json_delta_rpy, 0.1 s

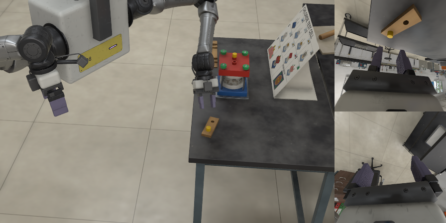R 334 -383 1310, 13 6 -99, 92 -37 10, 94. L 343 313 906, 44 -35 -83, 62 79 -1, 36. Base. Camera 1253 -976 2088, -52 60 -61, 75 66 0

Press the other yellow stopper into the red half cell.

{"left": {"position": {"x": 0.1, "y": -0.7, "z": -0.2}, "rotation": {"roll": -0.1, "pitch": -0.2, "yaw": -0.2}}}
